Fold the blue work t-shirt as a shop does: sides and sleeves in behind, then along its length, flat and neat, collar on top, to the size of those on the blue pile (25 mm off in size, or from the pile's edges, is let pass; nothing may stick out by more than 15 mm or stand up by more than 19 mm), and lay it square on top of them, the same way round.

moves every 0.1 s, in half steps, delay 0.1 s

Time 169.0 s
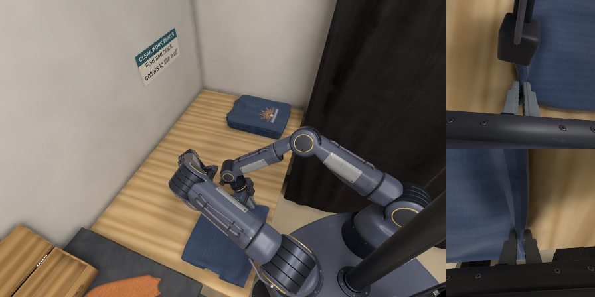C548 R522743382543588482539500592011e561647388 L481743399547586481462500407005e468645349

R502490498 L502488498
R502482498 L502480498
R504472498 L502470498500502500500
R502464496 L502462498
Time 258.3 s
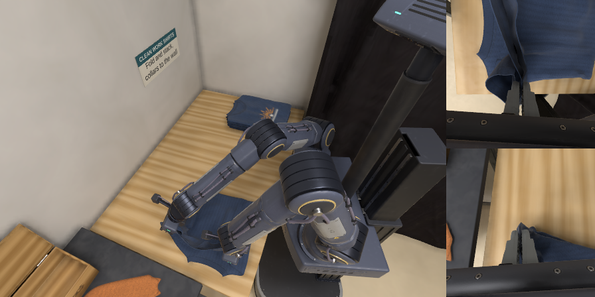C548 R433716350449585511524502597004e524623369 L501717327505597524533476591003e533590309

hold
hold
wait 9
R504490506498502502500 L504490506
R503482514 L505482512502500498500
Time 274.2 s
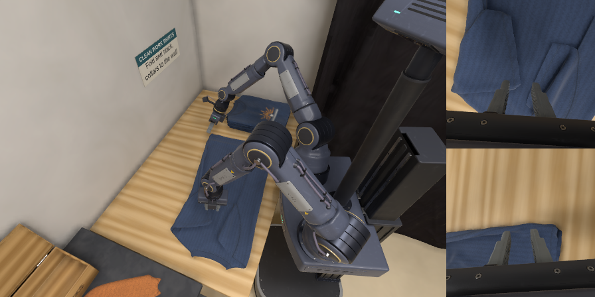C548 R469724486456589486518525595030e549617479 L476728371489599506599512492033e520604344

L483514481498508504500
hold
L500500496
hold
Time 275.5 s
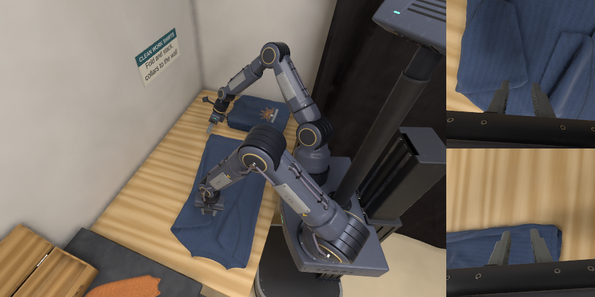C548 R469724486456588486518525595030e544614473 L473730368487599505598513487033e517606343

hold
hold
L502498498
hold
L500502496500502498500
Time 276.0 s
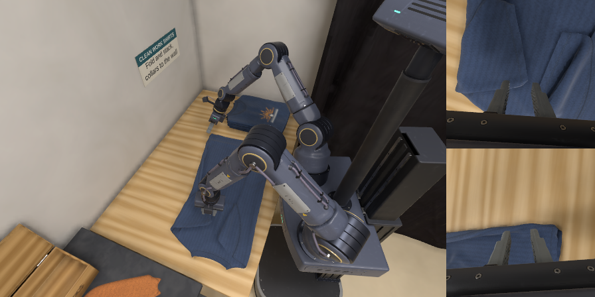C548 R469724486456588486518525595030e542613471 L473730368487599505598514487033e517606343

L498506496
L496516494498504496500
L494524494497508492500
L493532491495510490500
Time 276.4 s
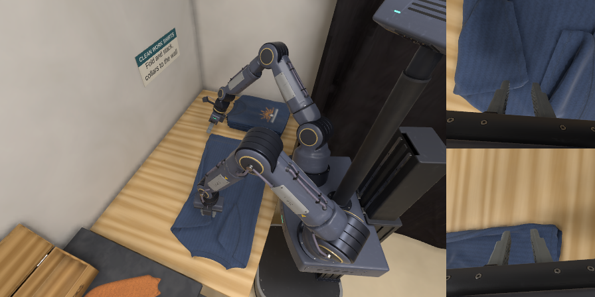C548 R469724486456588486518525595030e542613471 L473733367490599504598511485033e516607343

L495536492495510490500
L498538494495508492500
L502538496
L502532498500502498500
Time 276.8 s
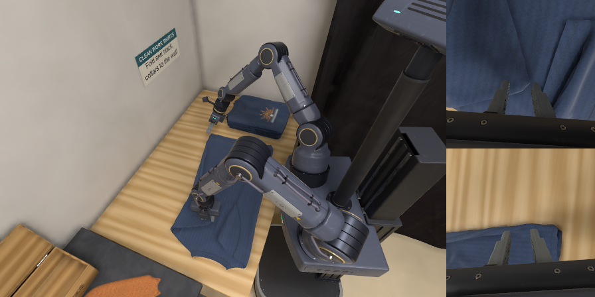C548 R469724486456589486518525595030e542613472 L471741366497600501598503478033e509614343

L502522498
L500514498500500500500
L500508498
L502506498
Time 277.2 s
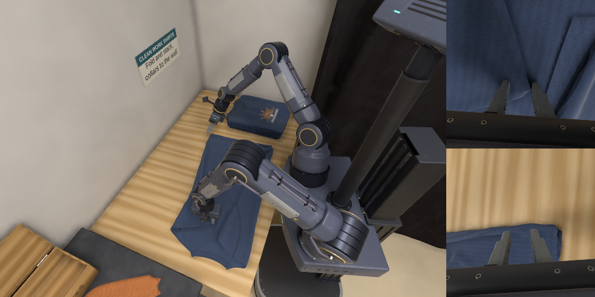C548 R469724486456589486518525595030e542613472 L471745366498600501597503478033e507618344

L502504498
L502502498
hold
L502500498
hold
L502500498500500500497
L500500498
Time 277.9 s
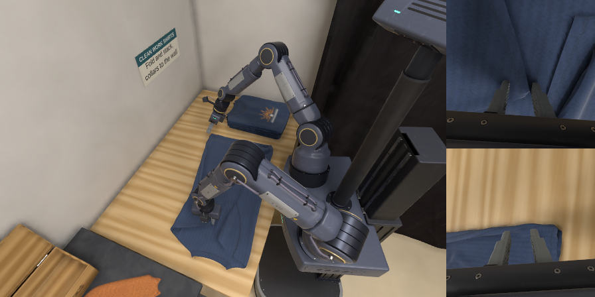C548 R469724486456588486518525595030e542613472 L471746366498600501598503478034e506619345

hold
L498500498
L498500500500500500497
hold
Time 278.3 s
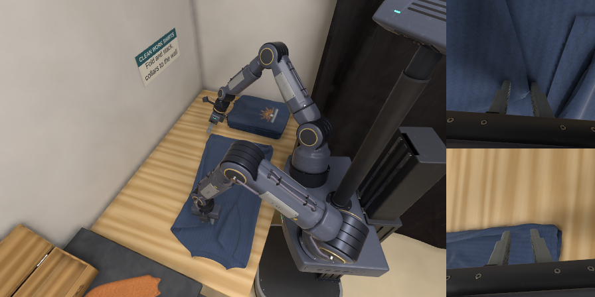C548 R469724486456588486518525595030e542613472 L471746366497600501597503478028e506620345

L500498500500500500497
L498498500
L498500500500500500497
L498500498
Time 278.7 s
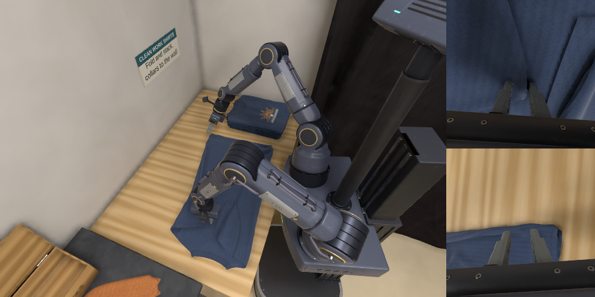C548 R469724486456589486518525595030e542613472 L470746366498600501598503478025e506620345

L498500498502500500497
hold
L500500498500500500497
hold
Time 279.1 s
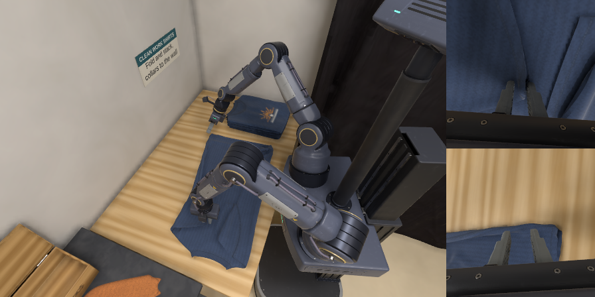C548 R469724486456588486518525595030e542613472 L470746367498600501597503478016e506620344

L502500498500500500497
hold
L502500498500500500497
hold
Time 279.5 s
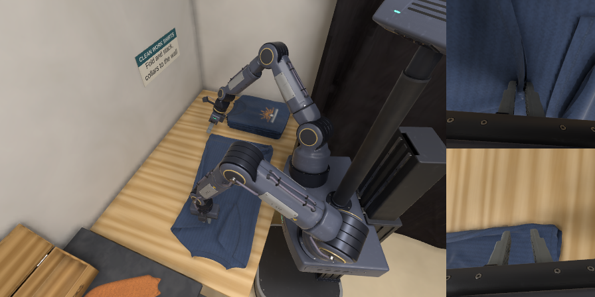C548 R469724486456589486518525595030e542613472 L470746367497600501597503478011e506620344

L502500498500500500497
hold
L502500498500500500497
hold
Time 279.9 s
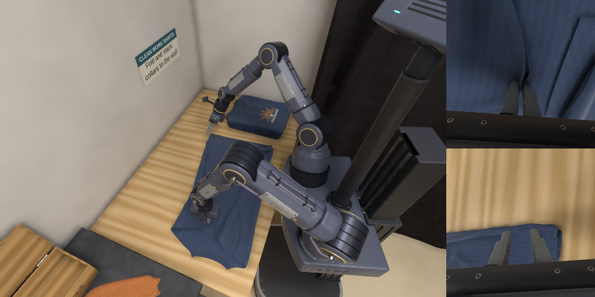C548 R469724486456588486518525595030e542613472 L470746367497600501597503478003e506620345

hold
hold
hold
L502500498500500500507
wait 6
L502500498500500500490
L502498498
L500494498502500500500
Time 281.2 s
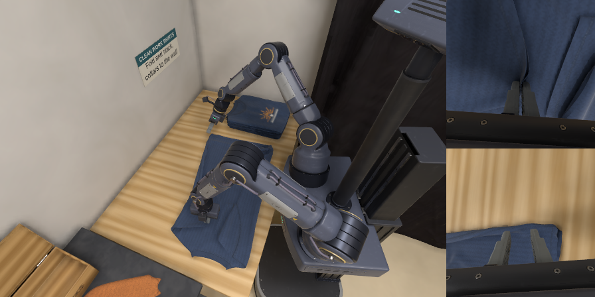C548 R469724486456589486518525595030e542613472 L470746367497600501598503478004e506620345

L500488498
L498482498504500500500
L498476498504500500500
L496470498506500502500
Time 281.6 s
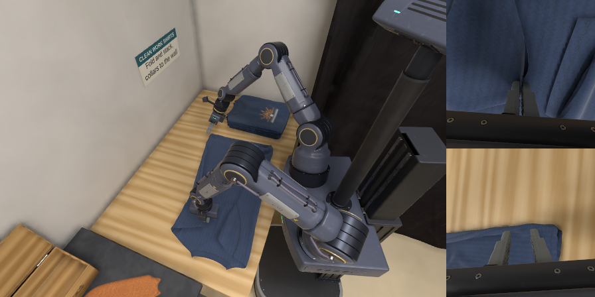C548 R469724486456588486518525595030e542613472 L469744367497600503598503478003e506619343

L498468500506500502500
L498470500
L498472500504500500500
L498478500
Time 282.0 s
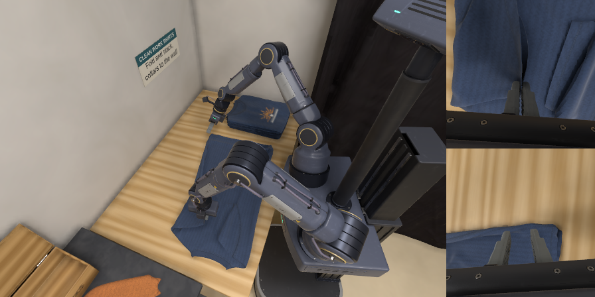C548 R469724486456588486518525595030e542613472 L469737367496600506597505478003e508614339

L500484498504500500500
hold
L500496496
Le503502508
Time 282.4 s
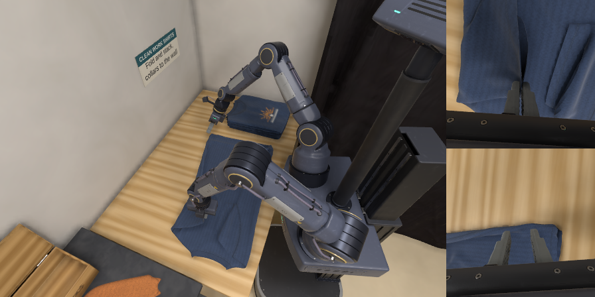C548 R469724486456588486518525595030e542613472 L468735367496600508597506478003e509612337

hold
hold
hold
R502496496500498500470
R503496490502498500500 L498496500502500500500
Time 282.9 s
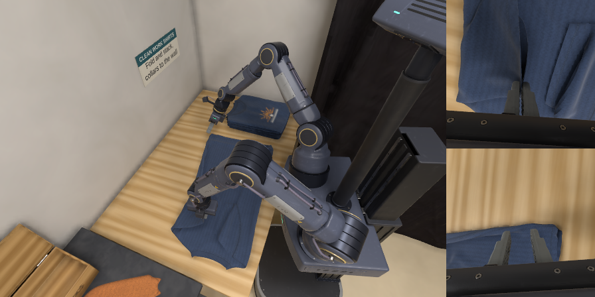C548 R469724486456589486518525595030e542613471 L468735367496600508597506478003e509612338

R503494482504496500500 L494494502504500500500
R502492474504496498500 L490490501508500499500
R503492468504494498500 L484486503510500497500
R503490462504494498500 L478482504514498497500
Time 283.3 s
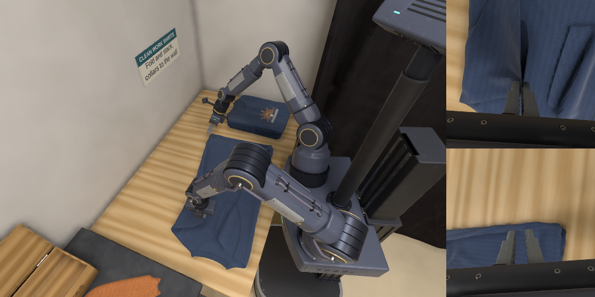C548 R469723482457589486516522596007e542612470 L466734367497599511598506479003e508612336

R504490456504492500500 L475480506516498495500
R504490450506490500500 L471478506518500495500
R504488446508490499500 L469476508518500495500
R507488440508488499500 L465474507520498496500
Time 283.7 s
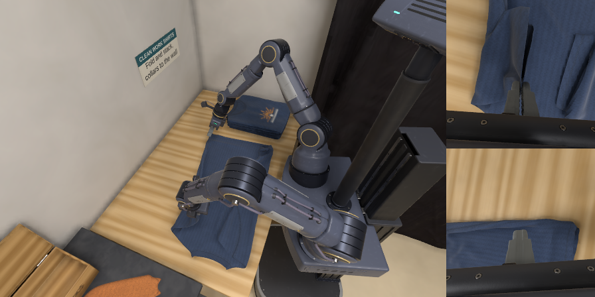C548 R469721474457590487511519598000e542608466 L461730369499598521598505480003e505614327

R507488436508488499500 L465472507523498494500
R507488432508486499500 L467472507523500494500
R508488426510486497500 L467474507520500496500
R508490424510486497500 L469476508518500495500
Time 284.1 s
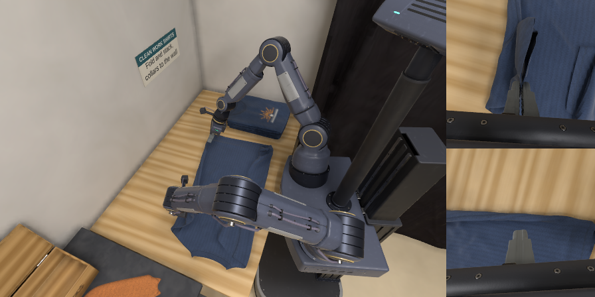C548 R471719460460591489501513599000e541603459 L453724371503593537598504481003e501617317

R510490421510484499500 L473478506518500495500
R513492417510484499500 L478480504516498497500
R513494413512482497500 L482484505512498497500
R513496413510482497500 L488488505508500499500
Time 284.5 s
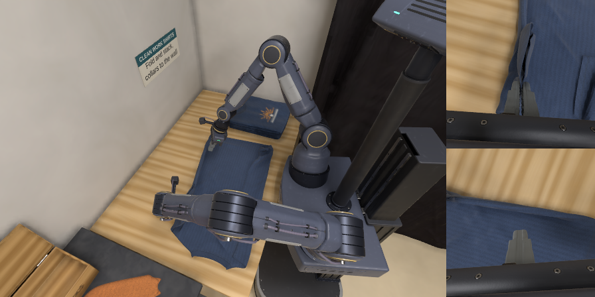C548 R472718445462592491491506599000e539598448 L448720372505588547598504482003e499622311

R515498409508480497500 L492492501506500498500
R520500405506478494500 L496494500
R522502401505474492500 L500496500
R524504400505474492500
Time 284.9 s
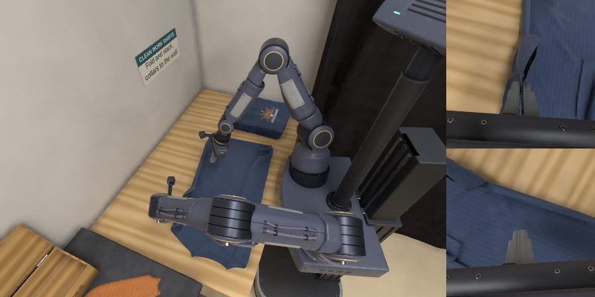C548 R476717424467594492475500597000e536595434 L445719372506586551598503483003e498624310

R524504404503474492500
R526504402503474492500
R526506404503474492500
R528508402503474492500
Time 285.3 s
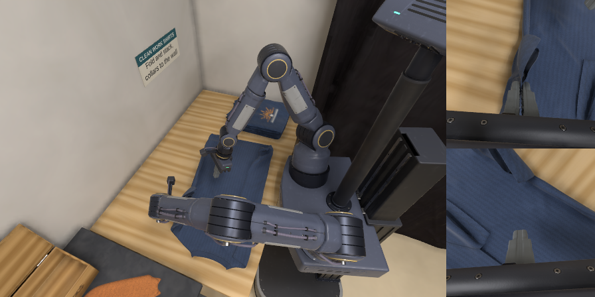C548 R480718406473596489459499591000e534594421 L445719373506586551598503483003e498623310

R528510402503474492500
R527510408503474492500
R527512408503474492500e491512439
R527512414503476492500e493512441
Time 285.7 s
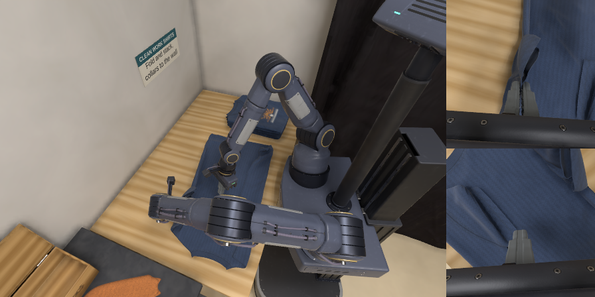C548 R486721384482597487441500580000e532595409 L445719372506586551598503483003e498623310

R527512416501476492500e492516449
R527514416499478492500e489518457
R523516418499480492500e485522463
R525520418497482492500e481526464
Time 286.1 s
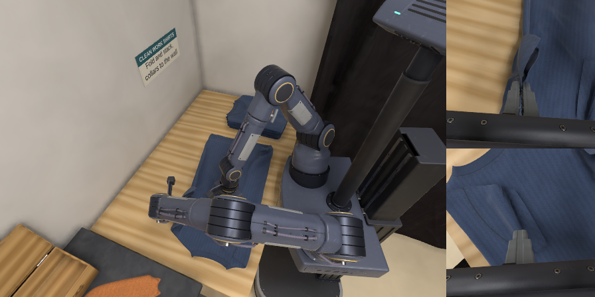C548 R492724366490598485428503570000e531598397 L445719372506586551598503483003e498624310

R524524420495484492500
R522528426495484492500 L502498500
R519530441495486492500
R515532459495486492500
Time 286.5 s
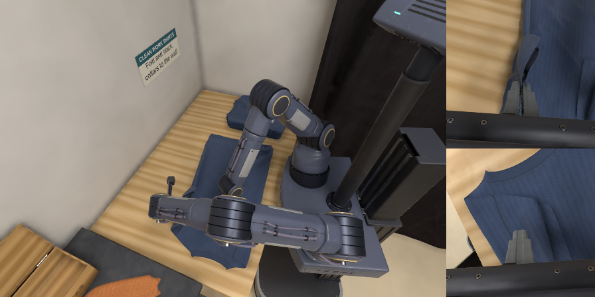C548 R496730350498598482421509560000e527604389 L445719372506586551598503483003e498623310

R510530473496488494500
R505532486
R502534494
R502536498
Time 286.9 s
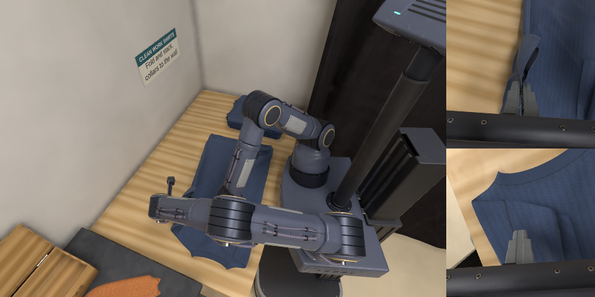C548 R498737345503598480418514555000e522610386 L445719372506586551598503483003e498623310

R502532500
R502528500
R502522500
R502512500
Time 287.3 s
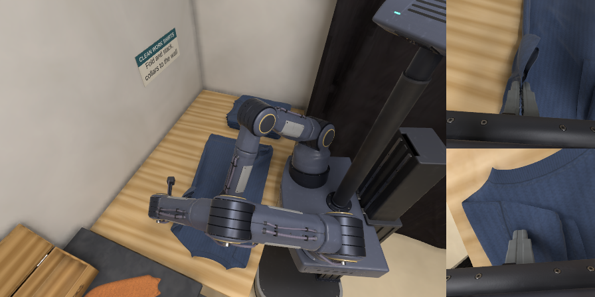C548 R498744344503598480418514555000e519616384 L445719372506586551598503483003e498623310

hold
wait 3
R502498502 L502498502
R502498504 L504498504
hold
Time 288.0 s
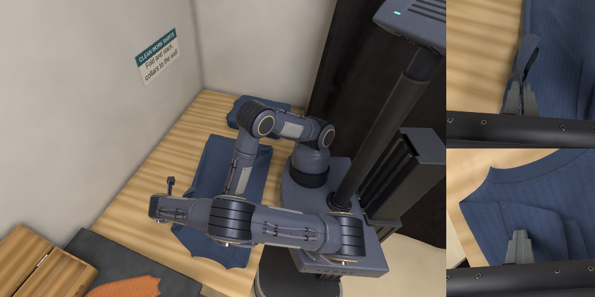C548 R498744344503598480418514555000e518617384 L445719372506586551598503483003e498623310

hold
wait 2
R498500506 L500498502
R491500509498500502500 L498498502
R487500511498500504500 L498498502500500498500
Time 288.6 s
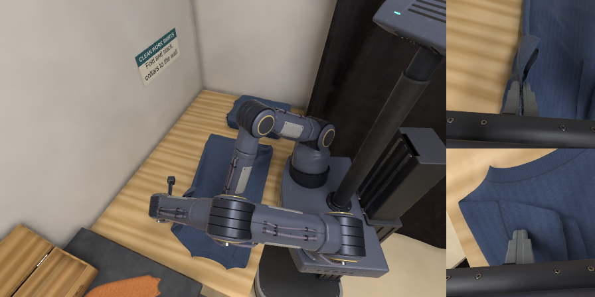C548 R498744345503598480418514555000e518617384 L446719373506586551598503483003e498623310

R485498511 L496498502500502498500
R483498513500500504500 L496496502500502498500
R481498513 L494496504500502498500
R483498515500500504500 L494496504500502496500
